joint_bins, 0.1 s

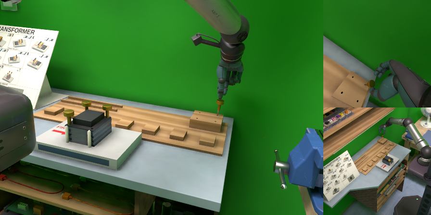R joints 26 70 -2 46 33 35 -50, 752 -270 121, 0 0 -100, 100 3 0, 36, tips 15 21 124, 24 72 125, 6 73 125, -10 40 66, -21 39 59. Torso joints 828. Base. Camera -103 -341 361, 89 29 -34, 33 -94 6

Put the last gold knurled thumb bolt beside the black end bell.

129 131 128 128 129 126 126 96 128 128 128 128 128 128 128 128 128 128 128 128 128 128 128 128 128 128 128
